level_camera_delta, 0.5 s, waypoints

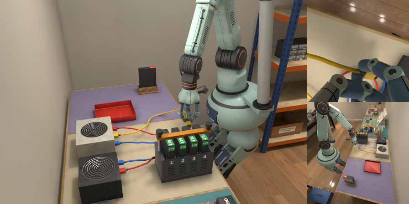R 142 656 1001, 0 100 -6, 3 -6 -100, 17, tips 0 29 102, 10 4 146, -10 4 146. Base. Camera 757, -1 49 87, 100 2 0

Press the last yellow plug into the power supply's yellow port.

R430493492500567501486t500500500i486500493m513497494 B500500500
